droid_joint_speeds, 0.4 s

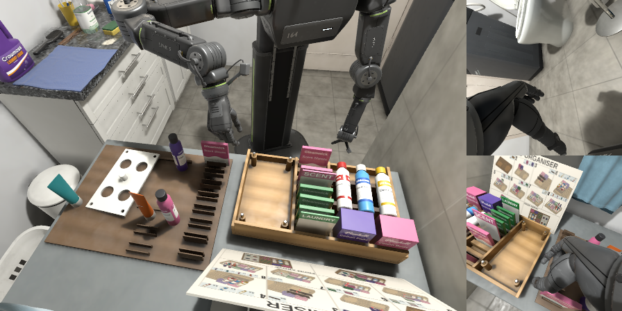R joints 120 96 -124 133 69 -62 77, 408 -316 942, -2 42 -91, 89 -41 -21, 17, tips 12 19 105, 13 60 105, 5 37 62, -8 34 55, -17 33 50. L joints 13 14 -106 21 64 -54 136, 83 318 392, -47 -15 -87, 25 -97 3, 81, tips 13 10 103, 18 -89 104, 3 -90 105, -11 -90 102, -24 -88 86. Torso joints 682. Base. Camera 853 -417 1428, -62 12 -78, 24 97 -4

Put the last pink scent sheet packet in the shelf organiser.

[-0.25, 0.74, -0.01, -0.02, -0.09, 0.66, -0.72, 0.79, 0.000, 0.000, 0.000, 0.000, 0.000, 0.000, 0.000, 0.000, 0.000, 0.000, 0.000, 0.000, 0.000, 0.000, 0.000, 0.00, 0.00, 0.00, 0.00, 0.00, 0.00, 0.00, 0.00, 0.000, 0.000, 0.000, 0.000, 0.000, 0.000, 0.000, 0.000, 0.000, 0.000, 0.000, 0.000, 0.000, 0.000, 0.000, 0.000, 0.000, 0.000, 0.000]
